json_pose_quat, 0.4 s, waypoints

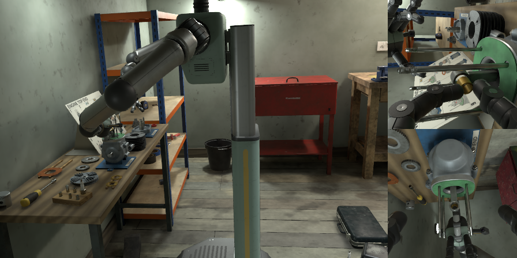R 488 -129 228, 0 71 -70, -100 0 0, 100, tips 0 -60 145, 23 102 129, 0 58 147, -23 103 129. L 487 33 192, 2 -97 -24, 1 24 -97, 10, tips 0 32 148, 23 -105 127, 0 4 137, -23 -104 128. Base. Camera -113 1534 596, 14 -95 -27, -99 -13 -5
{"right": {"position": [0.488, -0.129, 0.228], "rotation": [0.272, -0.651, 0.654, 0.274], "gripper": 0.100, "thumb": [0.000, -0.060, 0.145], "index": [0.023, 0.102, 0.129], "middle": [0.000, 0.058, 0.147], "ring": [-0.023, 0.103, 0.129]}, "left": {"position": [0.487, 0.033, 0.192], "rotation": [0.011, 0.001, 0.787, -0.617], "gripper": 0.010, "thumb": [0.000, 0.032, 0.148], "index": [0.023, -0.105, 0.127], "middle": [0.000, 0.004, 0.137], "ring": [-0.023, -0.104, 0.128]}, "base": [0.000, 0.000, 0.000]}

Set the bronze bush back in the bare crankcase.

{"right": {"rotation": [0.274, -0.650, 0.655, 0.272], "thumb": [0.000, -0.059, 0.145], "ring": [-0.023, 0.103, 0.128]}, "left": {"position": [0.487, 0.031, 0.192], "gripper": 0.000, "thumb": [0.000, 0.028, 0.147], "index": [0.023, -0.105, 0.126], "middle": [0.000, 0.007, 0.135], "ring": [-0.023, -0.103, 0.128]}}
